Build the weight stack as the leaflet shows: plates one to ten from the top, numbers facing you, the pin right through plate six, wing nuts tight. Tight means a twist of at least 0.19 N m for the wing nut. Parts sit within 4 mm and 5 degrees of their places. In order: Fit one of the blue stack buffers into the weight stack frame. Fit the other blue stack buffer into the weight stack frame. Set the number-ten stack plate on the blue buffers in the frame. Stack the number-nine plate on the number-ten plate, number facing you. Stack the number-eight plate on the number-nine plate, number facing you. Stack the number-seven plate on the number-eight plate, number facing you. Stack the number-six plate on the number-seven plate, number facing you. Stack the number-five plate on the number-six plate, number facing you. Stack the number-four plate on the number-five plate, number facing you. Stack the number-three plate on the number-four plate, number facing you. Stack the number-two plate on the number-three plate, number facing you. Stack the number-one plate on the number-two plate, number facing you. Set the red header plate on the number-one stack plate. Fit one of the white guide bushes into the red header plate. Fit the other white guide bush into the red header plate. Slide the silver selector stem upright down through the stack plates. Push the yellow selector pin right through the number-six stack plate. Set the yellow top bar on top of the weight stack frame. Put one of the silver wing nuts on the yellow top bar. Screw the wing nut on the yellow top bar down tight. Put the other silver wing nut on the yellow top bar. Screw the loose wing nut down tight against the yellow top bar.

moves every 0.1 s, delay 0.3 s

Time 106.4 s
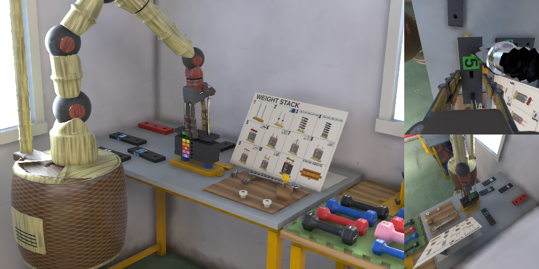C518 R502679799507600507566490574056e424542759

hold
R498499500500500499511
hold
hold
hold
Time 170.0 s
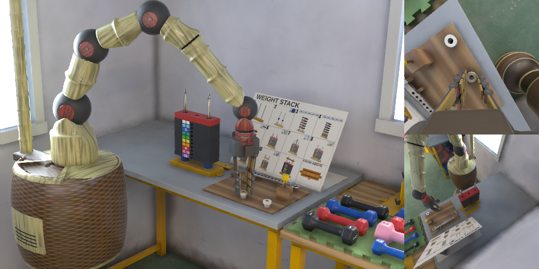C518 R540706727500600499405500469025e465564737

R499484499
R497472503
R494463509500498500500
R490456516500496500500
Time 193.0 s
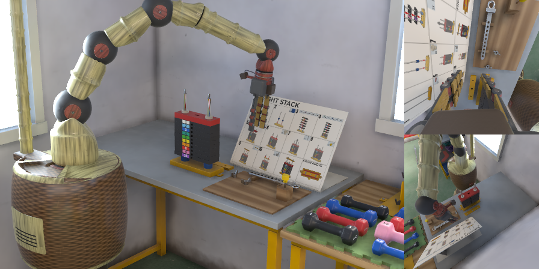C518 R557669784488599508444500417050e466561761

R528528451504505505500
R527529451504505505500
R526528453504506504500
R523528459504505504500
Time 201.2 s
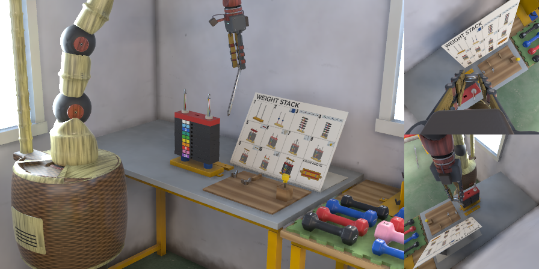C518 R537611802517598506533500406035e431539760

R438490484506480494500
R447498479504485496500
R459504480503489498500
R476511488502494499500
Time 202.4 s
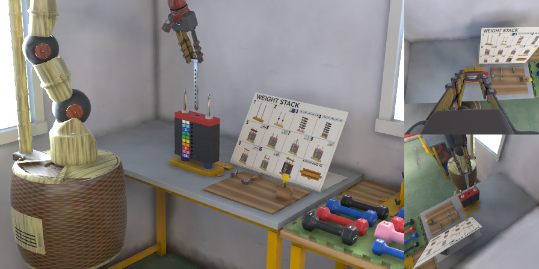C518 R498607799527591531574501433035e382534741

R500499498
R500499498
hold
hold
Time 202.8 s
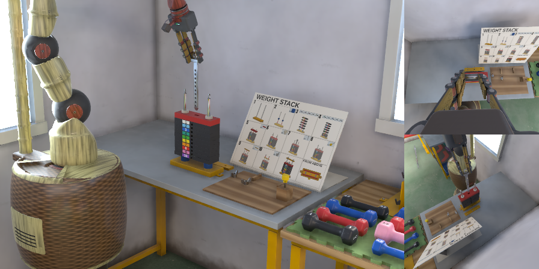C518 R498608799527591531574501433035e382534741

R500502500499499499500
R500507502
R499511502
R499512500500500500500
R499513498
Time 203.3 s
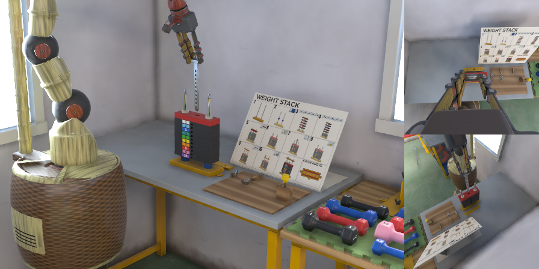C518 R498609799528591530574500433035e382534741

R500515498
R500521499
R500529499
R499540499
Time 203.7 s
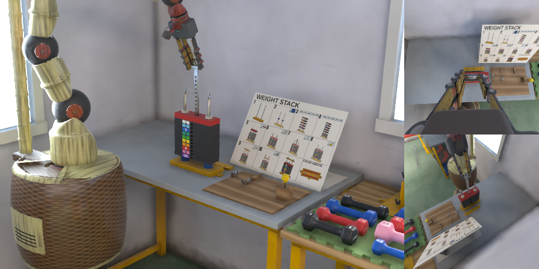C518 R498615800528591530575499433035e383534741

R499549499
R499554499
R499554499
R499548498
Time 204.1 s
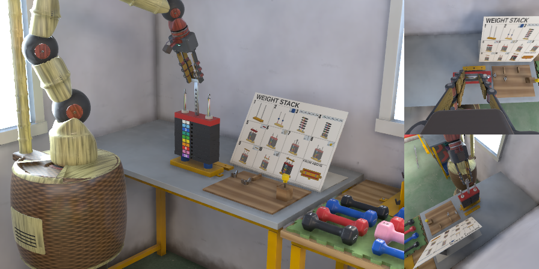C518 R499629800528591530575499433035e386534742

R499540498
R499527498
R498516499
R498507499
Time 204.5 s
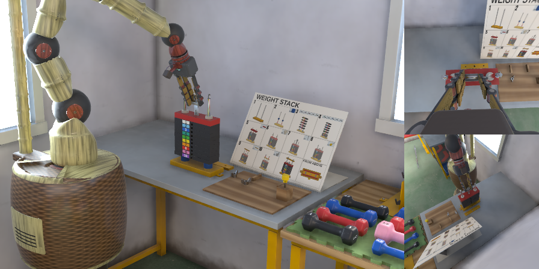C518 R499650800528591530574499433035e393536745

hold
R500499499500501499500
hold
hold
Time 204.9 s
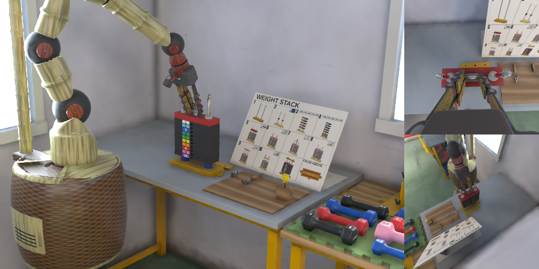C518 R499656800528591531575500433035e397537746

hold
hold
R500498499500500500513
hold
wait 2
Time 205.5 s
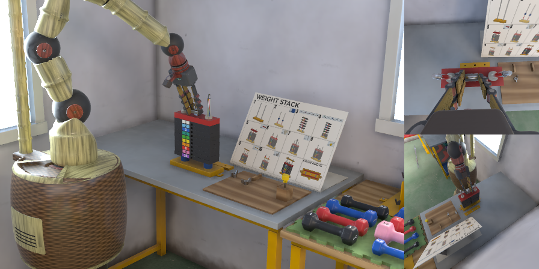C518 R498657800528591531574500433035e397537746

hold
hold
hold
hold
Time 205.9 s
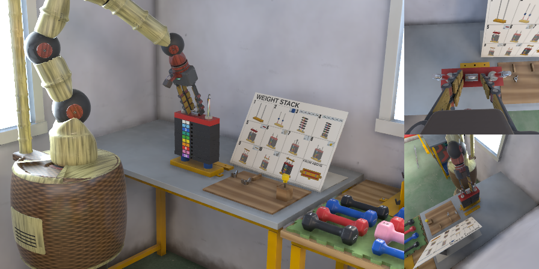C518 R499656800528591531574500433048e397537746

R499488499
R499475499
R499459499
R500452499
R503449496
R507453490499499501500
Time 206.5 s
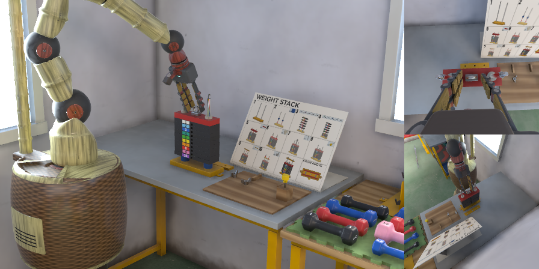C518 R499652800528591531574499433048e395537745

R519467477497499503500
R531483464494499505500
R540497454492498507500
R544503450490497508500
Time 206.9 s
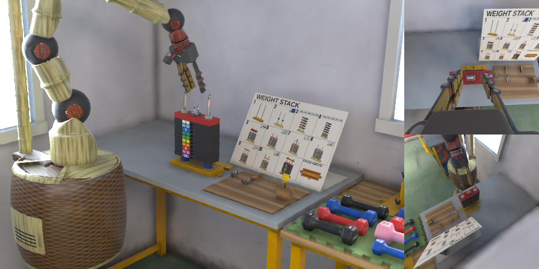C518 R500633798528591530575499433048e388535743

R545511450487497511500
R545518452483496513500
R544527457479495515500
R542533461477494516500
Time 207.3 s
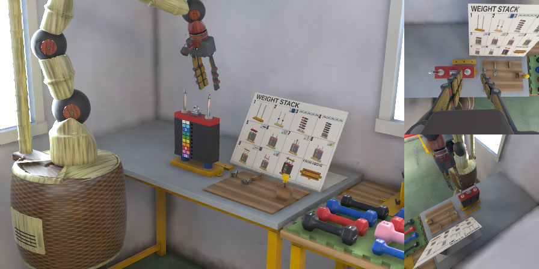C518 R514629782519596522577500436048e402534747

R541536464476494516500
R540538464476495515500
R540538463477495513500
R540539462479495511500
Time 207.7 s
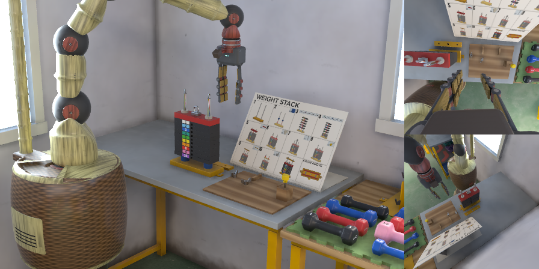C518 R532639764497600498581501442048e434540751

R541539462482495509500
R540539463483496508500
R540539463484496508500
R539539464484496507500
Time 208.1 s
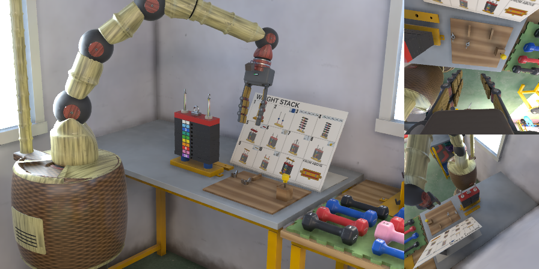C518 R549654749478592467585501447048e464558756

R536538467486496506500
R530534472487496505500
R519529481491497503500
R508526491
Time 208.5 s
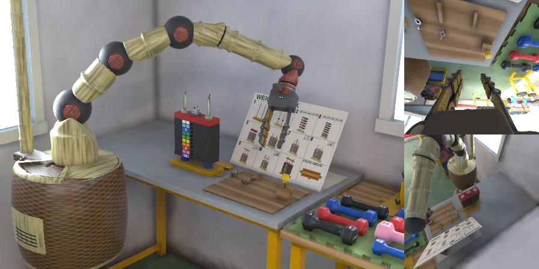C518 R565669734470580448587501451048e487582758

R500515497
R498506499
R499499500500499500500
R499499500
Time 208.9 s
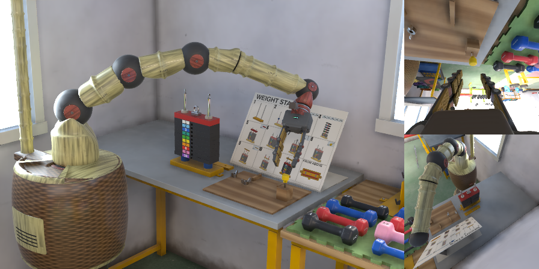C518 R575682726467571438589501454048e497601758

hold
hold
hold
hold
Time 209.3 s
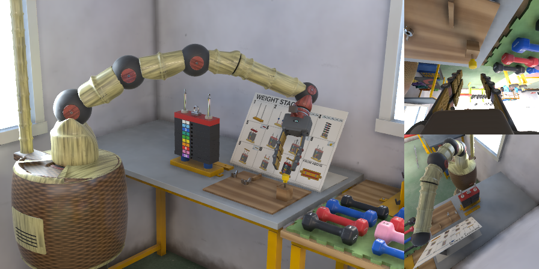C518 R575684726468571437589501455048e497602758

R497497501
hold
hold
hold
R501503499500500500492
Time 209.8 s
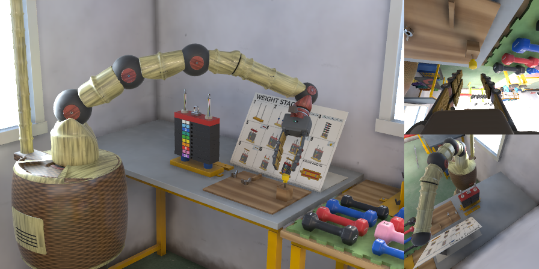C518 R574684726468571437589501455048e497601758

R503508499
R502512500
R500513500
R499511500500500499500
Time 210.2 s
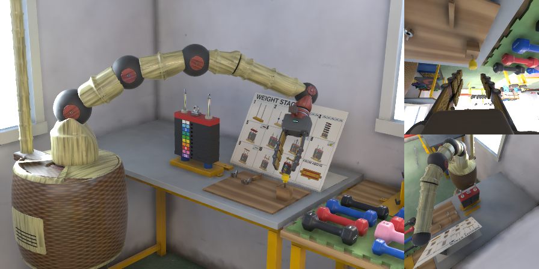C518 R575685726468571437589501455048e497602758

R498510499
R498505500
R498501500
R499498500
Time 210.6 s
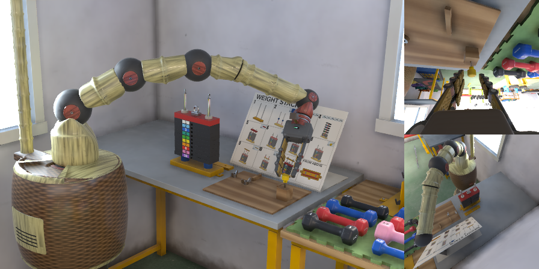C518 R576690726468571437589500455040e499606758

hold
R498498500500500500460
hold
hold
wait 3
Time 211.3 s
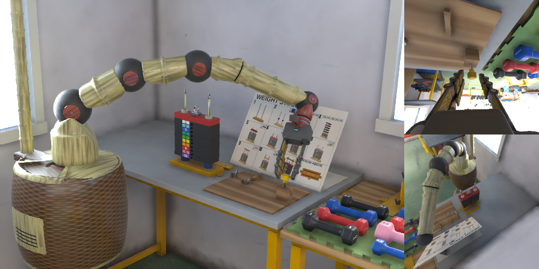C518 R576692726468571437589500455040e499607758

hold
hold
hold
hold
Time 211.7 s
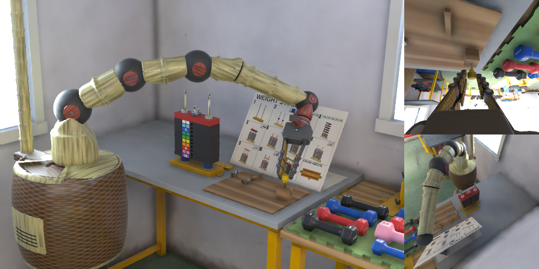C518 R576692726468571437589500455023e499607758

R499496499
R499489499
R498480500
R498472500
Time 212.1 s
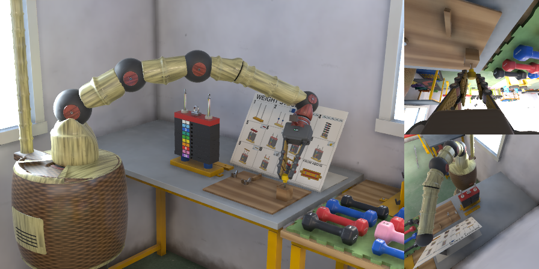C518 R576692726468571437589500455022e499607758

R497469500
R493471501502500500500
R486477504505501500500
R473487509510502499500
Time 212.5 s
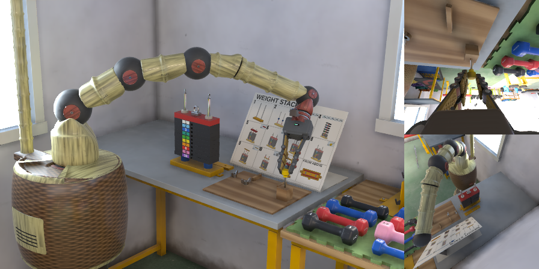C518 R576685726468571437589500455021e498603758

R460496513515503499500
R447502517520505499500
R441504520524506499500
R438506521527507498500
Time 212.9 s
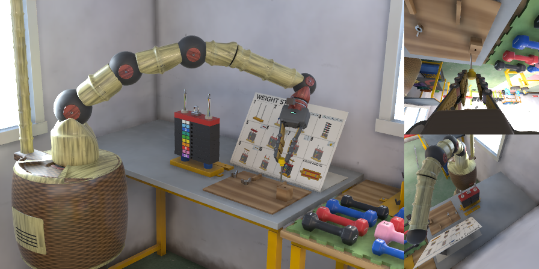C518 R571677728468575442589503454021e493592757

R438507520529509498500
R438508520530511497500
R438509520531512497500
R438510520532514496500
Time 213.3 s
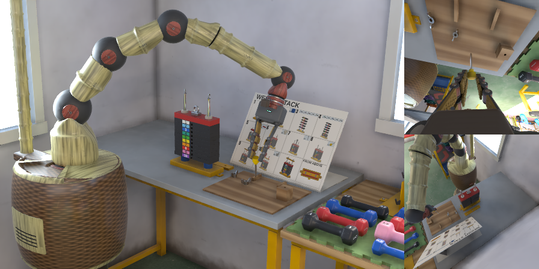C518 R548679736467589469586515451021e477570751

R438510519532515496500
R439510520531516496500
R440509523530517496500
R442506528529518495500
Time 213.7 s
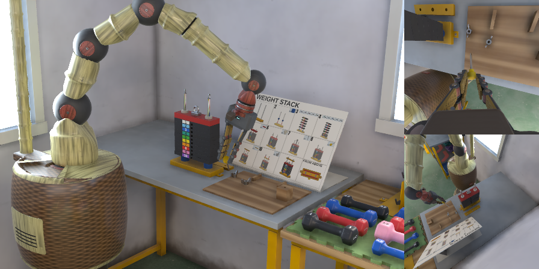C518 R523684744471595514579532447021e458556741

R444504532527518495500
R447501536524517496500
R452500538522516496500
R461499534518514496500
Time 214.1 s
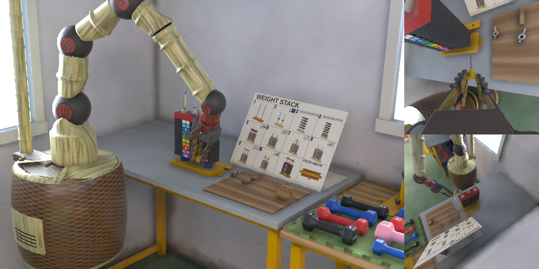C518 R499688754487582556569549446021e443551733

R471498529515511497500
R486498523509507499500
R499498518505503500500
R503499511502501500500
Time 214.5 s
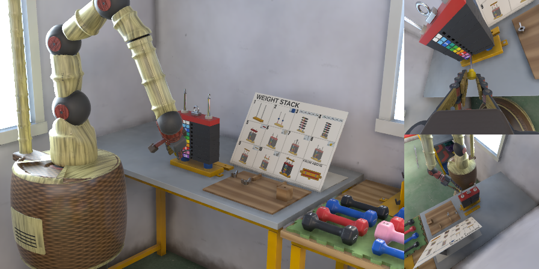C518 R481688769507561579560560447021e433552731

hold
hold
hold
R504498502
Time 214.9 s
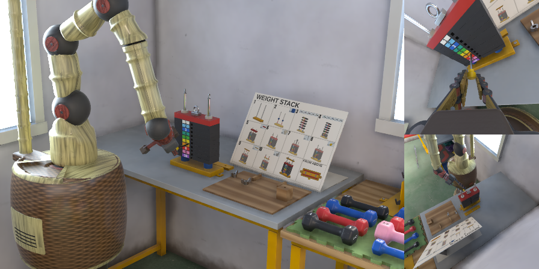C518 R478688777513554583557564449021e433554732

R509498505500499500500
R511498508
R509499509
R508498510501500499500
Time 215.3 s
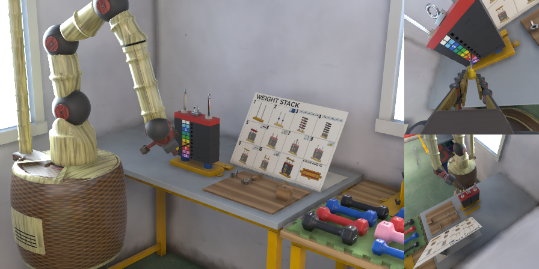C518 R479688777514554583557564449021e433554732

R510498512
R512498514
R513498516
R513498516
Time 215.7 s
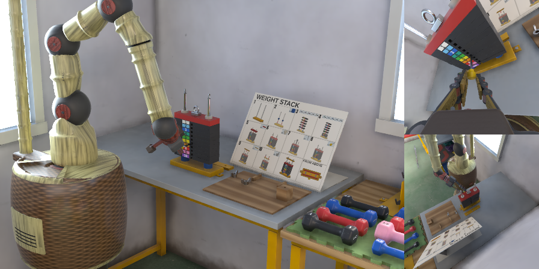C518 R483688781512554583557565450021e436555734

R512498514
R509498510
R506498507
R503498504
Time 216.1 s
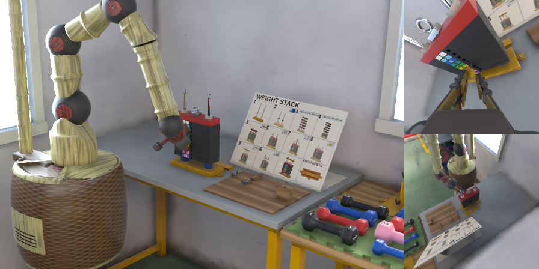C518 R489688787512554583557565450021e439556737

hold
hold
R504498505
R505498507
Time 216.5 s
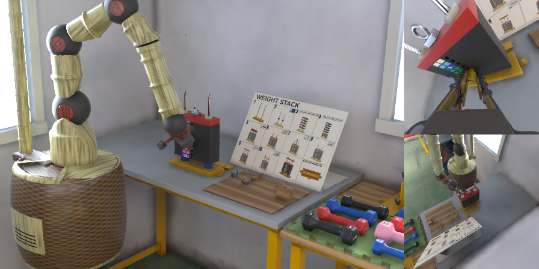C518 R491688789512554583557565450021e440556739

R506498507
hold
hold
R503498504
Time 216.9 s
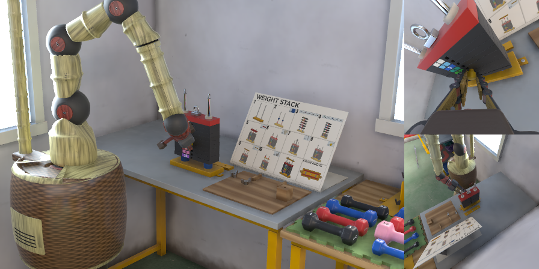C518 R491688789512554583557565449021e440556739

R501498502
R500498502
hold
hold
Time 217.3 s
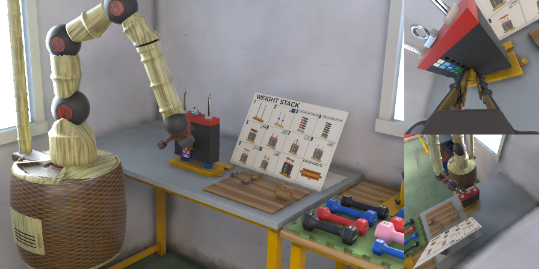C518 R491688789512554583557565450021e440556739

R500498501500501499516
R499498500
hold
R499498500501500500500
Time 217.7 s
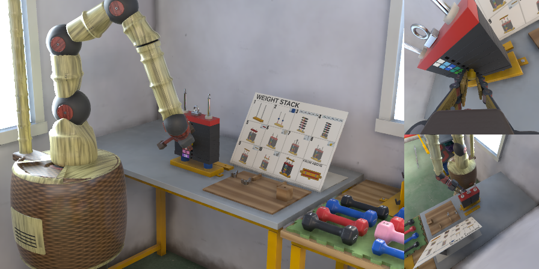C518 R491688789512554583557565450021e440556739

hold
hold
hold
hold
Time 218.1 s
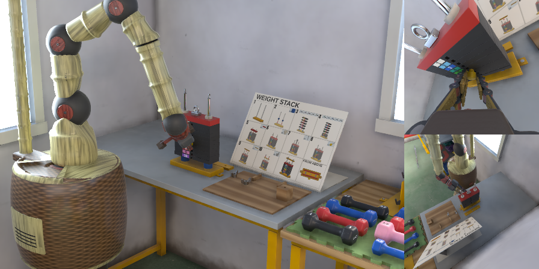C518 R491688790513554583557564449025e440556739

hold
R492496492500500500506
R486494484500499500500
R487492477498496499500
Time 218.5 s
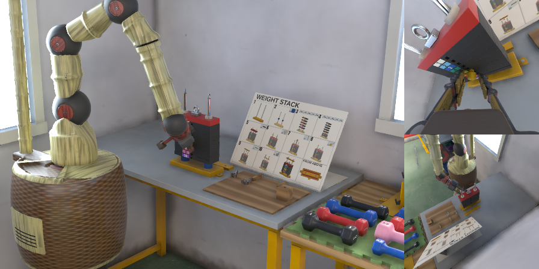C518 R491688790513554583557565449038e440556739

R494493474496490499500
R506491468492481499500
R516490462488473498500
R524489456485468496500
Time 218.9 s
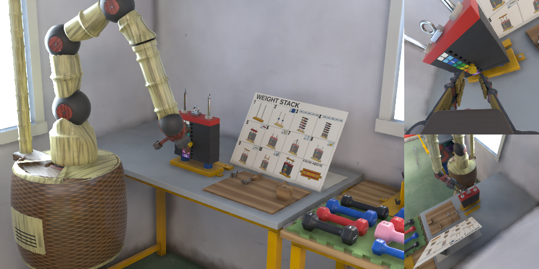C518 R488687784512554583558564450039e437554736

R528489456484465495500
R535488465484464493500
R542489479484465491500
R549492500486467491500
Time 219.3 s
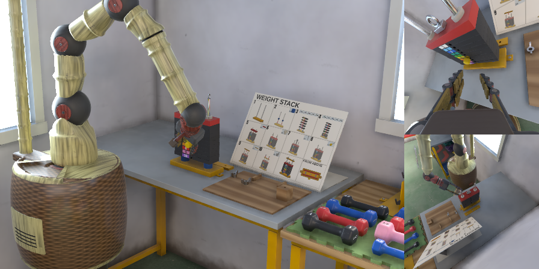C518 R493683770487565575575556464044e442553733

R553495519488471491500
R553497534490476491500
R550498541492480491500
R547500545494482492500
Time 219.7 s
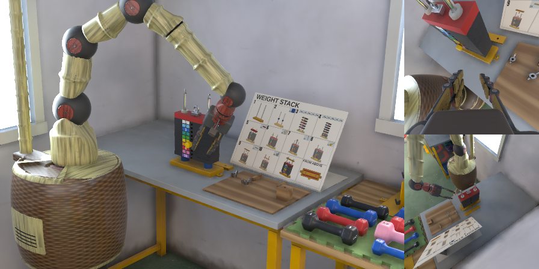C518 R509679760465581547590542494044e454556738

R543502547495483491500
R533507551494480489500
R518512554493476487500
R494518552494474486500
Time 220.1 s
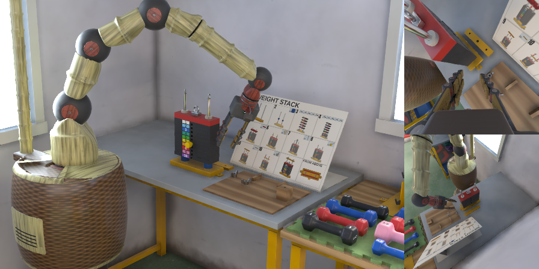C518 R530679775463589525592533518044e466563751

R474523547495473485500
R459525540496474484500
R455525534497477485500
R461526526499482488500
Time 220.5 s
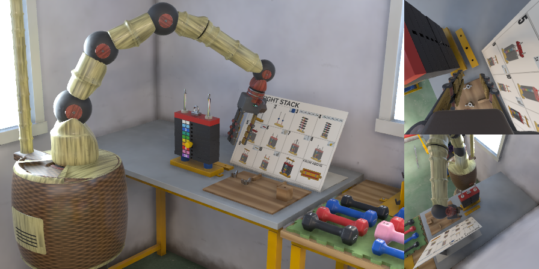C518 R539685795472596506587523544044e469568766

R472526519500487492500
R485526511500493496500
R494522504
R499513500
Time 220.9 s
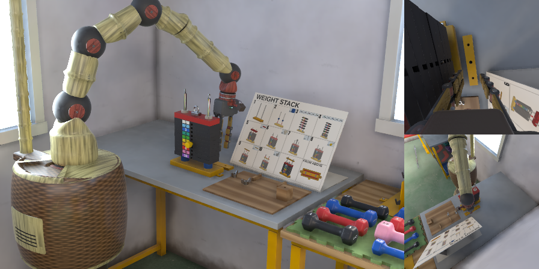C518 R523696809491600495571510569044e455562776

R499504499501500500500
hold
hold
R499503498500500500497
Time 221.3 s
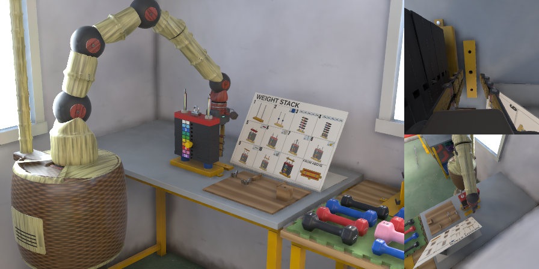C518 R519705812495600494567508574044e455565779

R499510496
R499514496
R499512498
R499506500
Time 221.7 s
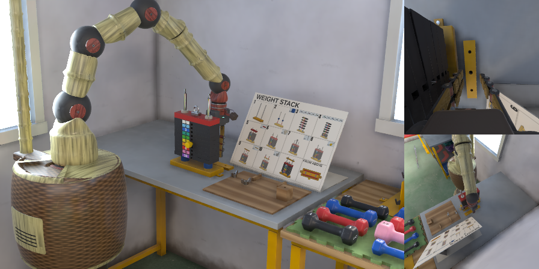C518 R519706812495600495567507574044e455565778

R499501500
hold
hold
hold
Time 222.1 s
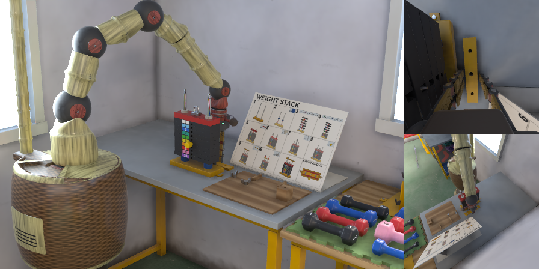C518 R519711811495600495567507574041e457568779

hold
hold
R499498500500500500460
hold
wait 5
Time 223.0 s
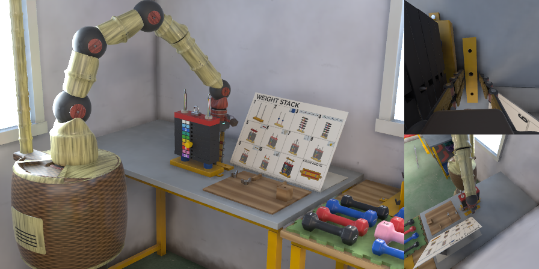C518 R519711811495600495567507574038e457568779

hold
R499497500
R499489500
R499478500
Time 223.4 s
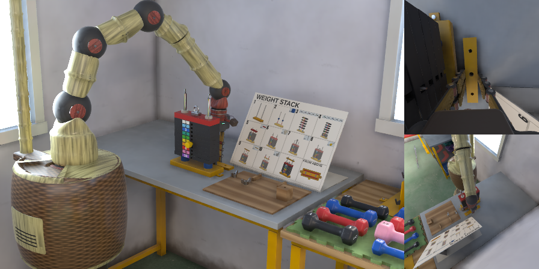C518 R519711811495600495567507574032e457568779

R500464502
R500454505
R501444508
R501439510500500500500
